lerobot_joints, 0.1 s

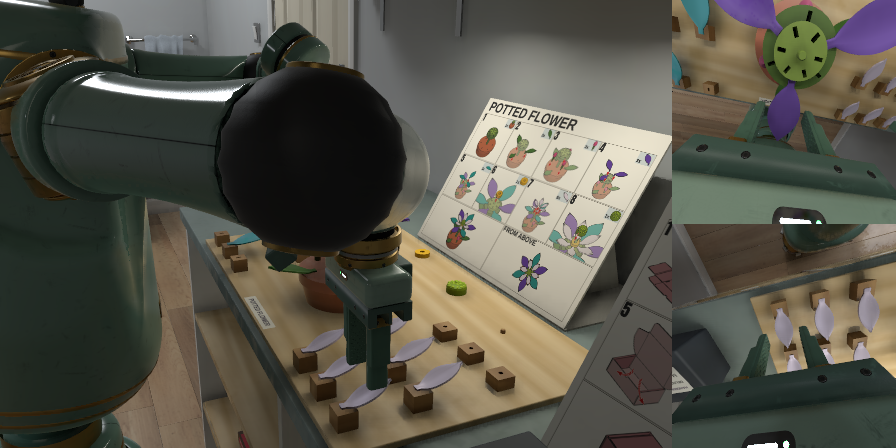R joints 120 72 -125 140 108 -90 92, 338 -289 77, 1 0 -100, -1 100 0, 42. L joints 94 14 -79 116 135 -126 -33, 357 5 160, -3 0 -100, 1 -100 0, 52. Torso joints 278. Base. Camera 97 -823 434, 34 88 -32, 93 -36 -1
{"right_j1.pos": 119.9, "right_j2.pos": 72.4, "right_j3.pos": -124.5, "right_j4.pos": 139.6, "right_j5.pos": 107.8, "right_j6.pos": -89.9, "right_j7.pos": 92.5, "right_grip.pos": 38, "left_j1.pos": 94.3, "left_j2.pos": 13.7, "left_j3.pos": -78.7, "left_j4.pos": 115.9, "left_j5.pos": 135.4, "left_j6.pos": -125.7, "left_j7.pos": -33.4, "left_grip.pos": 47, "t1.pos": 278.5, "forward.pos": 0.0, "left.pos": 0.0, "turn_left.pos": 0.0}

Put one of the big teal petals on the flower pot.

{"right_j1.pos": 119.9, "right_j2.pos": 72.4, "right_j3.pos": -124.5, "right_j4.pos": 139.6, "right_j5.pos": 107.8, "right_j6.pos": -89.9, "right_j7.pos": 92.5, "right_grip.pos": 38, "left_j1.pos": 95.2, "left_j2.pos": 13.8, "left_j3.pos": -78.6, "left_j4.pos": 116.0, "left_j5.pos": 136.3, "left_j6.pos": -125.6, "left_j7.pos": -33.2, "left_grip.pos": 47, "t1.pos": 278.5, "forward.pos": 0.0, "left.pos": 0.0, "turn_left.pos": 0.0}
